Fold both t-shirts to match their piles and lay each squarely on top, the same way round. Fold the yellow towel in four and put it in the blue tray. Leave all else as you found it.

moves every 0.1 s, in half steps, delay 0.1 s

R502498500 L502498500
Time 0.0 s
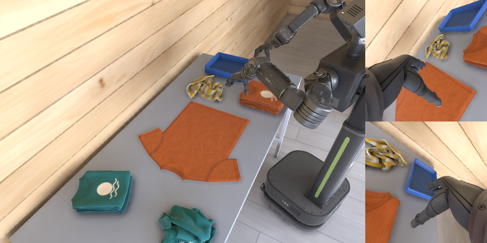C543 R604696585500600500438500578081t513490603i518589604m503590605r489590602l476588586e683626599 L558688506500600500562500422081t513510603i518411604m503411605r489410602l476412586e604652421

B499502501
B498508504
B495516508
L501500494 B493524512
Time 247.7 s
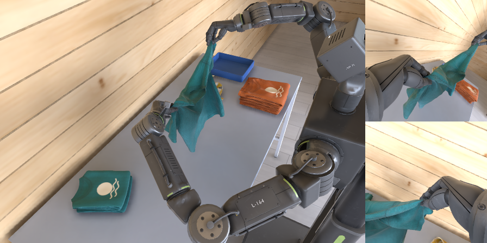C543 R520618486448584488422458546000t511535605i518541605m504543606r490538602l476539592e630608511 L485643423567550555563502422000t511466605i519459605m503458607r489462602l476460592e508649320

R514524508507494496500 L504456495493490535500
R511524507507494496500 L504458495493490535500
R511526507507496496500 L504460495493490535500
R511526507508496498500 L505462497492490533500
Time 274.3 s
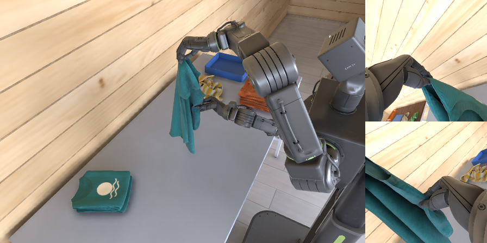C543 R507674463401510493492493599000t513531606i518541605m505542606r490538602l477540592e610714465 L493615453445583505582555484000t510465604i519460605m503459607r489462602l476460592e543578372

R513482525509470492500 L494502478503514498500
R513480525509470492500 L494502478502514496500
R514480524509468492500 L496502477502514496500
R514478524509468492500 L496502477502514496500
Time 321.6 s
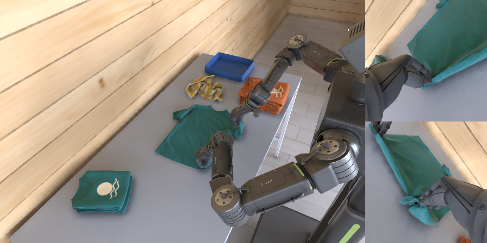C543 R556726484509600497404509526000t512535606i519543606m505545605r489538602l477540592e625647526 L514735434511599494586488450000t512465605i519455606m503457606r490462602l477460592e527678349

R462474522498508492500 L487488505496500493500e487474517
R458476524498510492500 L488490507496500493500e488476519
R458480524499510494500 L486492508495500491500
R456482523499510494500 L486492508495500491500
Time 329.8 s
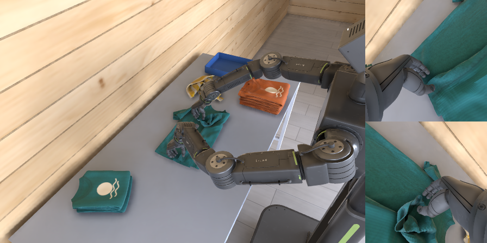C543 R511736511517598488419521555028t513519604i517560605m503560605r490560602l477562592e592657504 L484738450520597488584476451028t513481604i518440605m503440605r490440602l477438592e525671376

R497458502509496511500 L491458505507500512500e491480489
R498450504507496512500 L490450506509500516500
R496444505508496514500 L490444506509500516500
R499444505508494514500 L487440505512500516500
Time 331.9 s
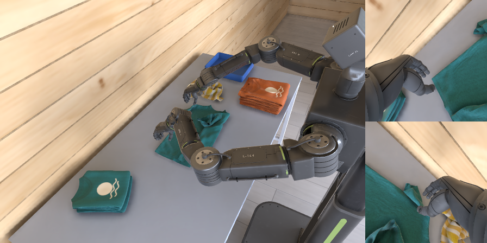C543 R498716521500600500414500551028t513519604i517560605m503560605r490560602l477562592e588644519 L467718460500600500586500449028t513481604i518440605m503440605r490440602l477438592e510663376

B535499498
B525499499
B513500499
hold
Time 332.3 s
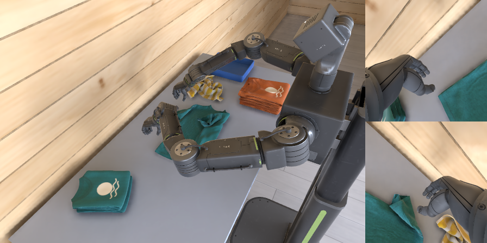C543 R485717529500600500414500551028t513519604i517560605m503560605r490560602l477562592e576644527 L455718469500600500586500449028t513481604i518440605m503440605r490440602l477438592e497663383

hold
hold
hold
hold
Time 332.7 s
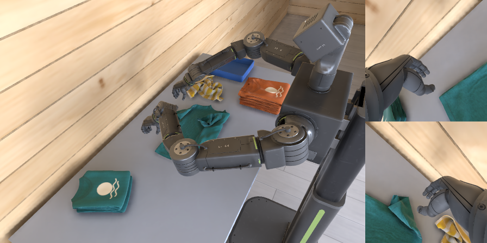C543 R486716529500600500414500551028t513519604i517560605m503560605r490560602l477562592e576644527 L455717469499600500586501448028t513481604i518440605m503440605r490440602l477438592e496663384

hold
hold
hold
R496512493501500502500t500495500i500505500m500505500r500504500l500505500 L507512491t500502500i500498500m500498500r500498500l500498500
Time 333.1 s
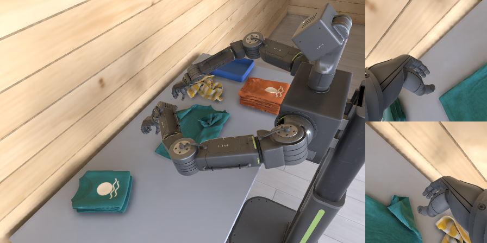C543 R485716530500600500414500551028t513519604i517560605m503560605r490560602l477562592e576644527 L454717469500600500586500448028t513481604i518440605m503440605r490440602l477438592e496663384

R489528490503500505500t500494500i500506500r500505500l500506500 L511528487
R482544485504500507500m500505500 L517544481
R480550482505500509500m500502500 L519552477
R479556480505500509500 L520554474
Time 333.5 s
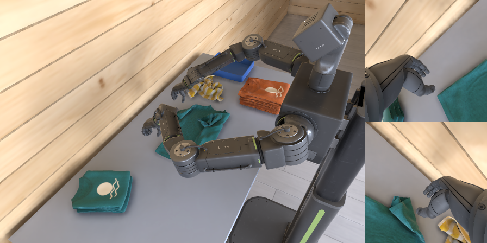C543 R483720529498600501414498551038t513514604i517565605m503565605r490565602l477567592e574646526 L456721468500600500586500448032t512483604i518439605m503438605r490438602l477437592e496665383

R479556480506498510500 L521556473500498500500
R480554482506498510500 L520552474
R481546483505498509500 L517546478
R488532488504500507500 L511530484
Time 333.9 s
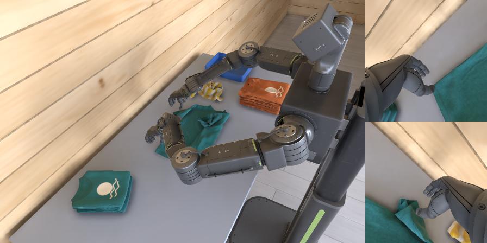C543 R479729526494600504414493551040t513513604i517566605m503565605r490565602l477568592e570654522 L459730464500600500586500449032t512483604i518438605m503438605r490438602l477436592e498670379

L508516490
hold
hold
hold
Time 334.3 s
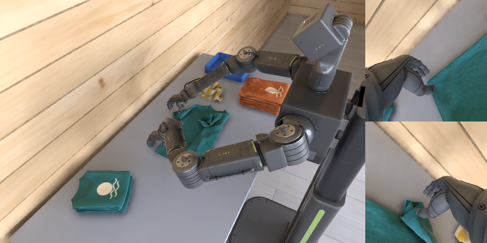C543 R477733525491599505414489551040t513513604i517566605m503565605r490565602l477568592e569657520 L460734462500600500586500449032t512483604i518438605m503438605r490438602l477436592e498672378

hold
R503504498499500498500 L503504498
R503508498 L503508498
R503514498498500497500 L505514497
R505518497497500495500e486508485 L505518497
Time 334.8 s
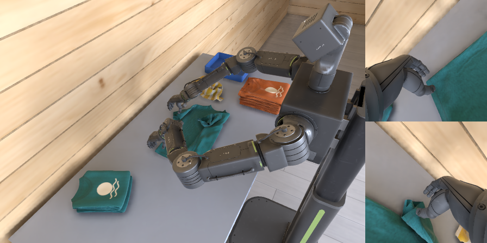C543 R477734524491600505414490551040t513513604i517566605m503565605r490565602l477568592e569658519 L460735462500600500586500449032t512483604i518438605m503438605r490438602l477436592e498672378

R505522497497500495500 L505520497
R505522497497500495500 L505520497
R503522498 L503520498
R503520498498500497500 L503518498
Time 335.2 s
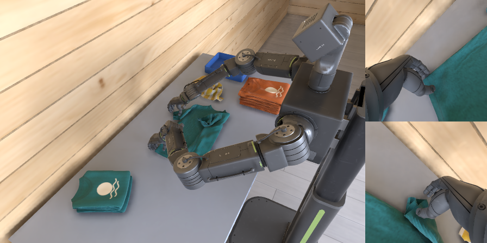C543 R478738524494600503414493551040t513513604i517566605m503565605r490565602l477568592e567659518 L460738461500600500586500449032t512483604i518438605m503438605r490438602l477436592e499673378

R502518499 L503518498
R502516499 L503516498e501502509
R503512498 L502510499
hold
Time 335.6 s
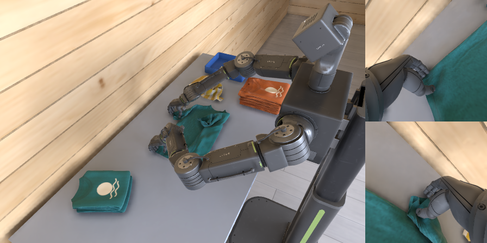C543 R478740524496600502414495551040t512513604i517566605m503565605r490565602l477568592e567661516 L461741461500600500586500449032t512483604i518438605m503438605r490438602l477436592e500675379

hold
hold
Rt500501501i500498500m500498500r500498500l500498500 Lt500499501i500503500m501502500r500502500l500503500
Rt500504500i500495500m500495500r500495500l500495500 Lt500496500i500505500m500505500r500505500l500505500
Li500505500l500505500
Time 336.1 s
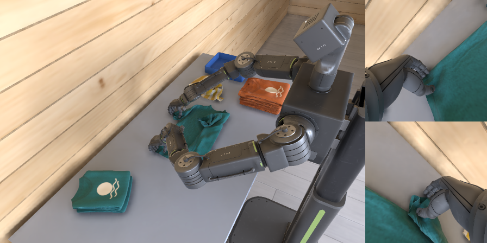C543 R478740524496600502414495551038t512515604i517565605m503564605r490564602l477566592e566661515 L461741461500600500586500449031t512482604i518440605m503439605r490439602l477438592e499674379

R501506502t501504500i500496500m500495500r500496500l500495500 L500506500t500495500i500505500m500505500r500505500l500505500
Ri500496500m500495500r500496500l500495500 Li500505500m500505500r500505500l500505500
Rt501504500i500496500m500495500r500496500l500495500 Li500505500m500505500r500505500l500505500
Ri500496500m500495500r500496500l500495500 Lt501495500i500506500m500505500r500505500l500505500
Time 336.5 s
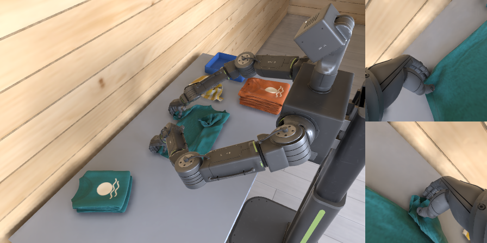C543 R478740524496600502414495551030t512516604i517559605m503558605r490559602l477560592e566662515 L461741461500600500586500449022t512480605i518446606m503446605r490445602l477444592e499674379

Rt500504500i500496500m500495500r500496500l500495500 Lt501494500i500506500m500505500r500505500l500505500
Rt500505500i500496500m500495500r500496500l500495500 Lt501494500i500506500m500505500r500505500l500505500
Ri500496500m500495500r500496500l500495500 Lt500493500i500506500m500505500r500505500l500505500
Rt501505500i500496500m500495500r500496500l500495500 Lt500493500i500506500m500505500r500505500l500505500
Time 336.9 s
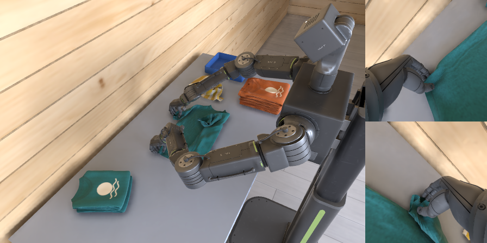C543 R478740524496600502414495551023t512518604i517554605m503552605r490554602l477554592e566662515 L461741461500600500586500449013t512478605i518453606m503452605r490451602l477451592e499674379

Rt501505500i500496500m500495500r500496500l500495500 Lt500492500i500507499m500505500r500505500l500505500
Rt501506500i500496500m500495500r500496500l500495500 Lt501493499i500506498m500505500r500505500l500505500
Ri500496500m500495500r500496500l500494500 Lt501497499m500505500r500505500l501505500
Rt500506500i500496500m500495500r500496500l500494500 Lt501493499i500501500m500502500r500505500l501504500
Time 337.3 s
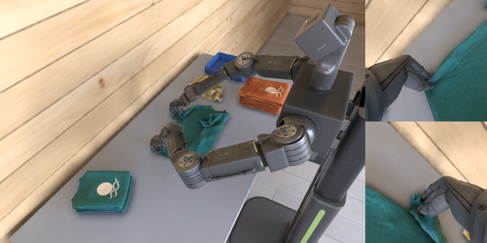C543 R478740524496600502414495551014t512521605i517549605m503546605r490549602l476547592e566662515 L461741461500600500586500449003t512474606i518460605m503457606r489458602l476457592e499674379

Rt500507500i500495500m500494500r500495500l500494500 Lt502482495i499506498m501503498
Ri500495500m500494500r500495500l501495500 Lt504470488i498512494m501505496
Rt501507500i500495500r500495500 Lt505462481i497518490m501509494
Rt501508499i500495499r500495500
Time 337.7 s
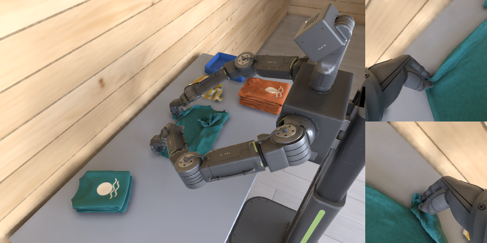C543 R478740524496600502414495551004t512525605i517544606m503539606r489543602l477541592e566662515 L461741461500600500586500449001t512472605i518460605m504458605r489461602l477460592e499674379

Rt501503499i500495498r500496500 Lm500509495
Rt502514496i500494498m501496498r500497500 L500506500
Rt503526490i499490496m501493496
Rt505535483i498485493m501490494 L500506500500500500500
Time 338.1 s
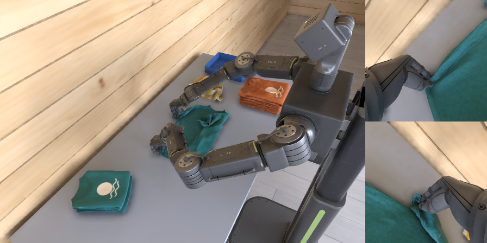C543 R478740524496600502414495551000t512528605i518539605m503539606r489539602l477539592e566662515 L461741461500600500586500449000t512471605i518459605m501458605r489461602l477460592e499674379

Ri497485492
hold
Rt504530484m501489493 L500506500
L498506501
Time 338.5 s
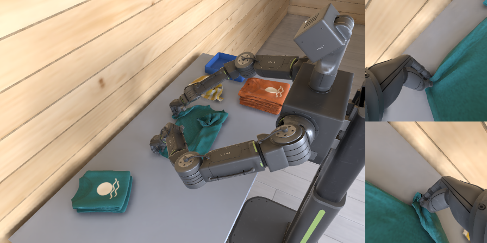C543 R478741524496600502414495551000t513533604i518537604m504540607r489538602l477539592e566662515 L461741461500600500586500449000t512471605i518459605m501458605r489461602l477460592e499674379

Ri498486492
L497506499
L497506499
Ri498485492
L498506501
L498506501
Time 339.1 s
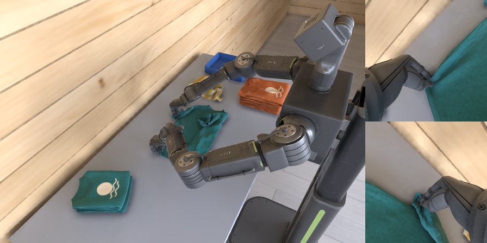C543 R478741524496600502414495551000t512534604i517538604m503541606r489538602l477539592e566662515 L460741461500600500586500449000t512471605i518459605m501458605r489461602l477460592e499674380

hold
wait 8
R502496499501500502500 L500502500501500502500
R502488499 L502498499502500503500
R502480499502500503500 L502492499503500505500
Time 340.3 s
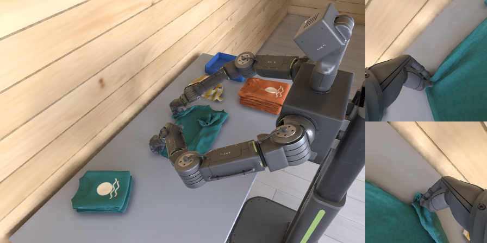C543 R478740524495600503414495551000t512534604i518538604m503541606r489538602l477539592e566662515 L460741462500600500586500449000t512471605i518459605m501458605r489461602l477460592e499674380

R503472498502500503500 L503486498504500507500
R508466498502500503500 L507480496505500509500
R510464497502500503500 L509476495505500509500
R510464494502500503500 L509476495505500509500
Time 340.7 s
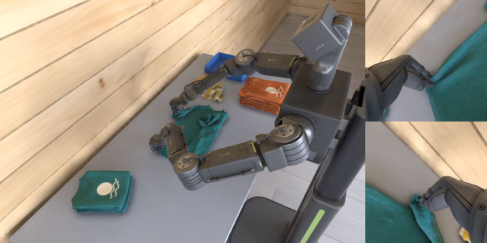C543 R478736524494600504414493551000t512534603i518538604m503541607r489538602l477539592e568659518 L460739461496600502586505449000t512471605i519459605m501458605r489461602l477460592e499674378

R510466494502500503500 L509476495504500507500
R510470494502500503500e507480512 L509478495504500507500
R509474495502500503500e505480509 L509480495503500505500
R509482495 L507486496
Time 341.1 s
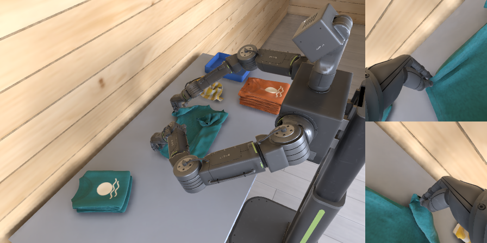C543 R479731523492600505414490551000t512534603i518538604m503541607r489538602l477539592e570656521 L461735461492600505586509450000t512471605i519459605m501458605r489461602l477460592e499674375

hold
hold
R503498501
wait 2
R509490495501500502500 L506494499501500502500
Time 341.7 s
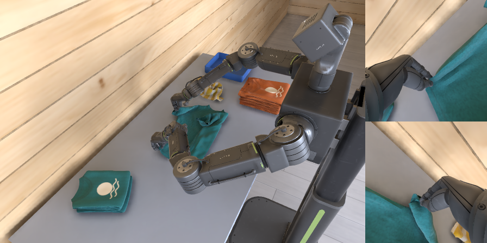C543 R480730523491599505414489551000t512534603i518538604m503541607r489538602l477539592e570653522 L461734461491599505586510450000t512471605i519459605m501458605r489461602l477460592e499673374

R516480491502500503500 L510490497502500503500
R522472487503500505500 L514488492503500505500
R527468486504500507500 L516486491504500507500
R529468483504500507500 L517486490504500507500
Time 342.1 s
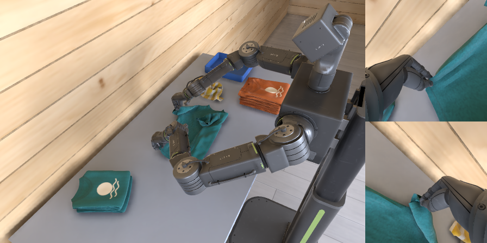C543 R481727522489599506415488550000t512534603i518538604m503541607r489538602l477539592e572652524 L462733460490599506586512450000t512471605i519459605m501458605r489461602l477460592e499673373

R533468481504500507500 L517486490505500509500
R536470479505500509500 L519488489505500509500
R538472478505500509500 L521490488505500509500
R541474476505500509500e526488520 L521492488505500509500
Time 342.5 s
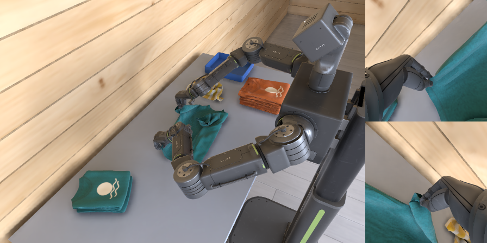C543 R486722519485599509415483550000t512534603i518538604m503541607r489538602l477539592e577650528 L464731459485599509585517450000t512471605i519459605m501458605r489461602l477460592e499674369

R545478474505500509500e525488518 L521492488505500509500
R548482472505500509500 L521492488505500509500
R549486473505500509500 L522494487505500509500
R548492472505500509500 L521498485505500509500
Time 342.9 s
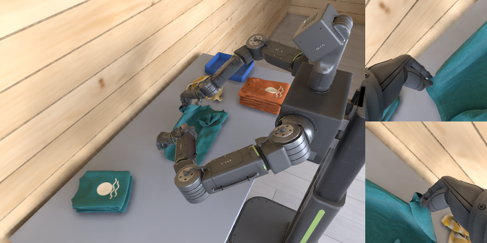C543 R493719515480597512416477550000t512534603i518538604m503541607r489538602l477539592e581648531 L467730457480597511584523451000t512471605i519459605m501458605r489461602l477460592e500675366

R548496472504500507500 L521500485505500509500
R547500473504500507500 L522500487505500509500
R545504474504500507500e517508509 L522502487504500507500e505504488
R543508475504500507500e513512506 L521504488504500507500
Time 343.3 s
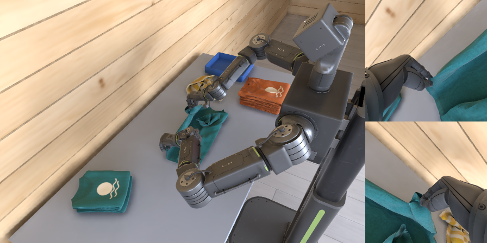C543 R500718511476596515418472549000t512534603i518538604m503541607r489538602l477539592e585649534 L470730455476596514583528451000t512471605i519459605m501458605r489461602l477460592e502676363

R540508477504500507500e513512506 L519504489504500507500
R538512478503500505500e509514504 L519506489504500507500
R533510481503500505500 L518506492504500507500
R524508486
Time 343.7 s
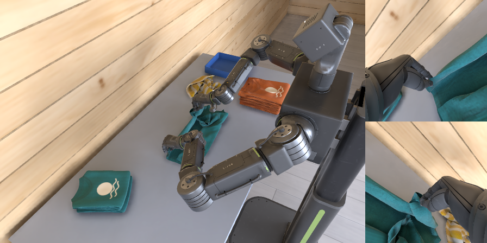C543 R506719507472595517419467548000t512534603i518538604m503541607r489538602l477539592e588651535 L473730453472595516582532452000t512471605i519459605m501458605r489461602l477460592e502677361

hold
L503500498
hold
hold
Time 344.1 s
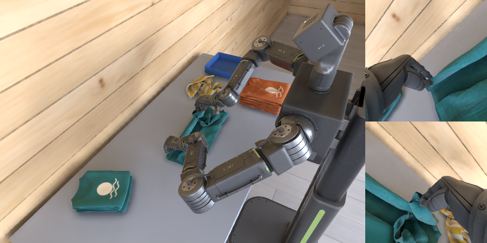C543 R509720506471594518419466548000t512534603i518538604m503541607r489538602l477539592e588652535 L475731453470594517581535452000t512471605i519459605m501458605r489461602l477460592e503678360

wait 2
R498504501 L502502499
R497508502 L502506499
R495514503 L502508499
R495516503 L502510499
R495518503 L502510499
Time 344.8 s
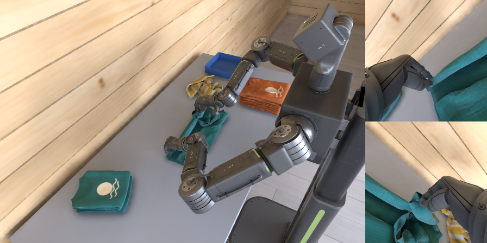C543 R508721506471594518419466548000t512534603i518538604m503541607r489538602l477539592e588653535 L475732453470594517581535452000t512471605i519459605m501458605r489461602l477460592e503679360

R497518502 L502512499
R498520501 L502512499
R500520500 L503510498
R502520499 L505510497
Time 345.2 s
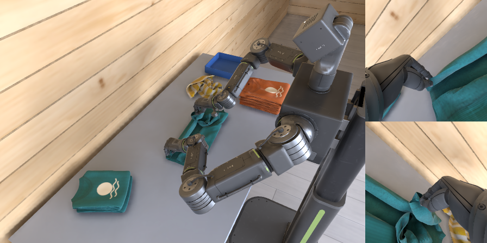C543 R507724507471594518419466548000t512534603i518538604m503541607r489538602l477539592e587655534 L475734452470594517581534452000t512471605i519459605m501458605r489461602l477460592e504680360

R503520498 L507508496
R503518498e495508496 L510508497
R504516500e495506496 L510506497
R504510500
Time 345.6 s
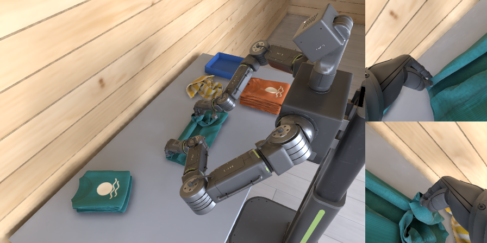C543 R507728506471594518419466548000t512534603i518538604m503541607r489538602l477539592e587657533 L475736452470594517581535452000t512471605i519459605m501458605r489461602l477460592e504680360

R503506498 L503502498
hold
hold
R502498499
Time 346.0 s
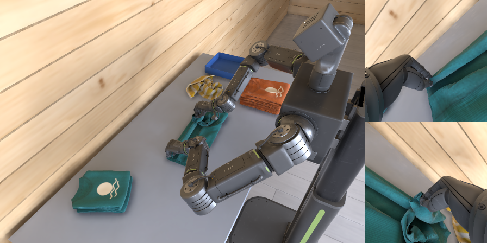C543 R508730506471594518419466548000t512534603i518538604m503541607r489538602l477539592e587658533 L476736452470594517581534452000t512471605i519459605m501458605r489461602l477460592e505681360

hold
R503498498
R509500495 L503500498
R514502492 L507502496
R519504489 L509502495
R520506491 L509504495
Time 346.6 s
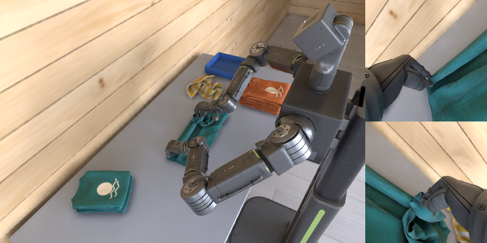C543 R509730506471594518419466548000t512534603i518538604m503541607r489538602l477539592e587658533 L476737451470594517581535452000t512471605i519459605m501458605r489461602l477460592e505681360

R522508490 L509504495
R520510491 L509504495
R519512489 L509504495
R517512490 L509504495
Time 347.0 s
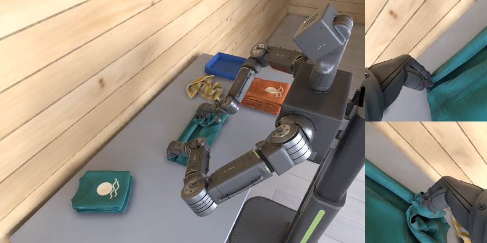C543 R512731504471594518419466548000t512534603i518538604m503541607r489538602l477539592e588659533 L477737451470594517581535452000t512471605i519459605m501458605r489461602l477460592e505681359

R516512491 L509502495
R512510493 L507502496
hold
hold
